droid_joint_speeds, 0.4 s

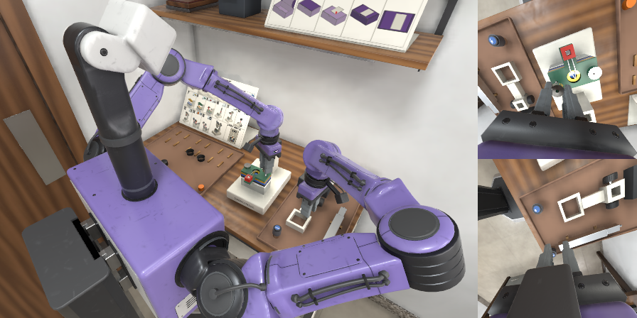R joints 130 43 51 115 -43 -84 -8, 450 -170 172, 0 0 -100, 100 0 0, 22. L joints 134 5 37 91 -17 -66 47, 512 56 161, 0 0 -100, 30 96 0, 23. Torso joints 824. Base. Camera -65 -403 812, 53 55 -64, 72 -69 0

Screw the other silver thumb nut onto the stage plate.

[0.00, 0.00, 0.00, 0.00, 0.00, 0.00, 0.00, 0.76, -0.01, 0.00, -0.01, 0.03, -0.03, 0.06, 0.00, 0.81, 0.000, 0.000, 0.000, 0.000]
